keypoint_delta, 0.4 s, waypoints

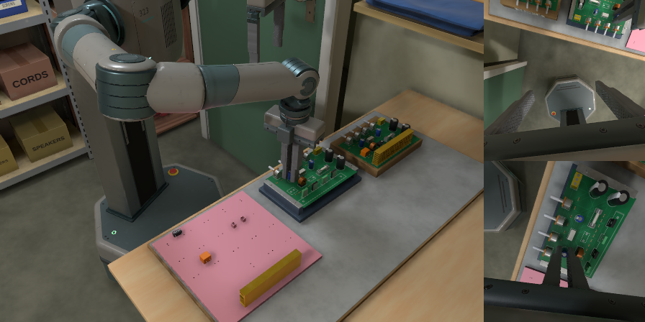R 102 684 777, 0 100 0, 81 0 -59, 11. L 53 488 1033, 0 100 0, -47 0 -88, 128. Base. Camera 753, -2 64 77, 100 2 0

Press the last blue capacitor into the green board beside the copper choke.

R500507500509501494491501507 L500500500 B500500500
